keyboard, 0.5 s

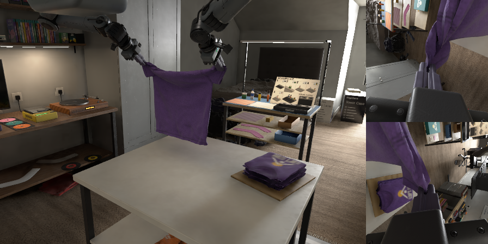R 156 84 1075, 46 65 61, 39 -76 52, 4. L -205 86 1344, 45 64 62, -38 76 -52, 3. Base. Camera 577, 0 29 96, 100 -1 0

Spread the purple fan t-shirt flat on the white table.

R> a3 f50 s7 x4 L> a6 f50 s4 x3
